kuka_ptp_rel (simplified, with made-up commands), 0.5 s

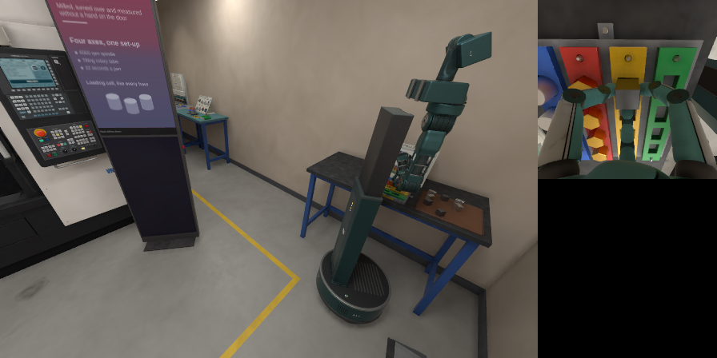R joints -83 -8 118 -33 -85 -131, 180 276 64, 3 -1 -100, -87 -49 -2, 30, tips 0 -25 152, 22 13 152, -16 10 150. Torso joints 824. Base. Camera -509 -1096 775, -17 85 -50, 97 22 4

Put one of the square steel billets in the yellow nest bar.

PTP_REL {A1 -0.02, A2 -0.52, A3 -2.25, A4 -0.17, A5 2.31, A6 1.55}
GRIP(15.1)
SET_thumb({thumb_x 1.0, thumb_y 0.1, thumb_z -1.0})
SET_index({index_x 0.0, index_y -1.0, index_z -1.1})
